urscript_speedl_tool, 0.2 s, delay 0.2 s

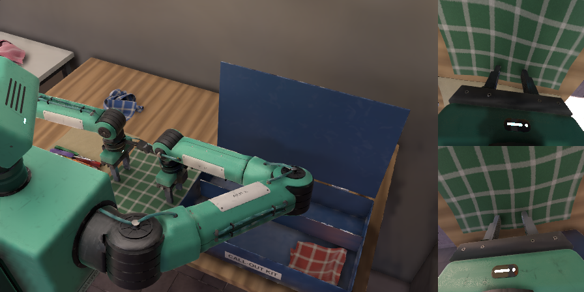R -135 1022 854, 0 100 1, 42 -1 91, 47. L -314 1022 942, 0 100 0, -42 0 -91, 47. Base. Camera 1041, 0 69 72, 100 -1 0

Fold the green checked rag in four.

speedl(in_tool([0.000, 0.001, 0.014, 0.00, 0.00, 0.00]), a=5) # right
rq_move(145) # right
speedl(in_tool([-0.002, -0.001, 0.015, 0.00, 0.00, 0.00]), a=5) # left
rq_move(147) # left
set_base([0.000, 0.000, 0.00])
